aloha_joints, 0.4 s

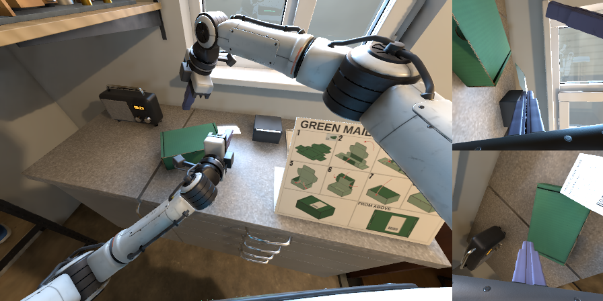R joints 98 1 -90 49 99 -65 -58, 646 91 208, 30 40 -86, -89 -20 -41, 0. L joints 27 12 -56 112 -25 -58 -36, 557 -50 149, 92 -34 -20, 21 -1 98, 0. Torso joints 404. Base. Head -5 47. Camera 150 -7 503, 68 -6 -73, -8 -100 0
[0.464, 0.203, -0.979, 1.961, -0.440, -1.011, -0.627, 0.00, 1.713, 0.011, -1.574, 0.861, 1.720, -1.136, -1.020, 0.00, 0.404, 0.000, 0.000, 0.000, -0.082, 0.820]

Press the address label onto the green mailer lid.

[0.329, 0.362, -0.877, 2.121, -0.529, -1.082, -0.565, 0.00, 1.664, -0.024, -1.572, 0.781, 1.706, -1.111, -1.074, 0.00, 0.404, 0.000, 0.000, 0.000, -0.082, 0.819]
